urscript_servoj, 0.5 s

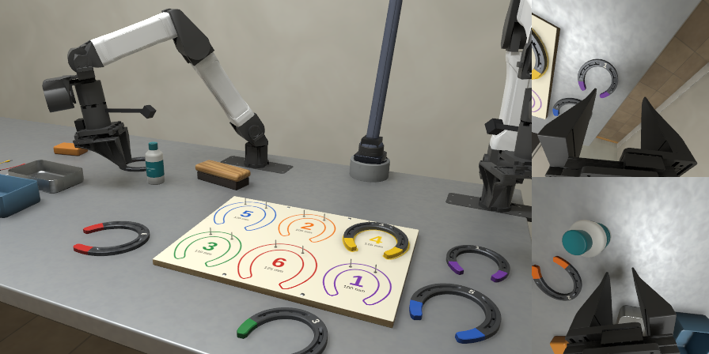R joints -40 33 76 77 86 25, 347 -499 52, -5 12 -99, 91 42 1, 37. L joints -7 -2 110 68 91 14, 295 320 93, 7 2 -100, -35 94 0, 75. Camera 1122 270 404, -83 -42 -35, -46 89 1
servoj([-0.6912, 0.5827, 1.3277, 1.3486, 1.5063, 0.4402]) # right
rq_move(128) # right
servoj([-0.1177, -0.0412, 1.9203, 1.1914, 1.5864, 0.2418]) # left
rq_move(0) # left

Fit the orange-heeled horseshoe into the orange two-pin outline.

servoj([-0.9861, 0.6056, 1.3447, 1.3484, 1.4981, 0.3923]) # right
rq_move(118) # right
